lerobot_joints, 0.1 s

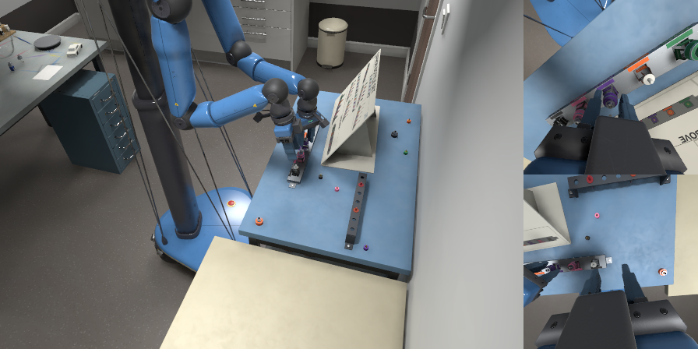R joints 11 -10 129 0 -105 0, 399 -280 228, 24 -5 -97, -20 -98 0, 40. L joints -39 20 72 0 -92 159, 449 -81 105, 0 0 -100, 87 50 0, 33. Torso joints 823. Base. Camera 370 -1219 1067, -6 70 -71, 100 4 -4
{"right_j1.pos": 11.3, "right_j2.pos": -9.9, "right_j3.pos": 128.9, "right_j4.pos": -0.1, "right_j5.pos": -104.7, "right_j6.pos": 0.2, "right_grip.pos": 43, "left_j1.pos": -38.9, "left_j2.pos": 19.5, "left_j3.pos": 72.0, "left_j4.pos": -0.2, "left_j5.pos": -91.7, "left_j6.pos": 158.8, "left_grip.pos": 35, "t1.pos": 822.7, "forward.pos": 0.0, "left.pos": 0.0, "turn_left.pos": 0.0}

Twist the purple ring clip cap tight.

{"right_j1.pos": 11.3, "right_j2.pos": -9.9, "right_j3.pos": 128.9, "right_j4.pos": -0.1, "right_j5.pos": -104.7, "right_j6.pos": 0.2, "right_grip.pos": 43, "left_j1.pos": -38.8, "left_j2.pos": 19.6, "left_j3.pos": 71.8, "left_j4.pos": -0.1, "left_j5.pos": -91.6, "left_j6.pos": 168.0, "left_grip.pos": 0, "t1.pos": 822.7, "forward.pos": 0.1, "left.pos": 0.1, "turn_left.pos": 0.0}
